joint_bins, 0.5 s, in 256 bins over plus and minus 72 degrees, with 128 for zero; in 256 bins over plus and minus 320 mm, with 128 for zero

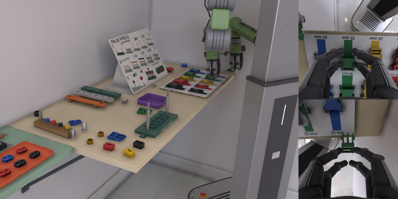R joints 2 -39 87 53 47 -138 106, 397 -233 67, -13 -9 -99, 55 -84 0, 26, tips 18 -21 147, 18 21 147, -18 9 143, -18 -9 143. L joints -35 -9 71 33 50 -121 22, 417 -83 42, -13 -9 -99, -56 83 -1, 16, tips 18 16 147, 18 -16 147, -18 -17 147, -18 16 146. Torso joints 725. Base. Camera -1137 1196 657, 81 -45 -37, -47 -88 4

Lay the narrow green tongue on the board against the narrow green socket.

128 128 128 128 128 128 128 21 128 128 128 128 128 128 128 128 128 128 128 128 128 130 124 128 125 131 125 88 128 134 128 128 122 128 128 120 129 128 136 129 128 128 128 128
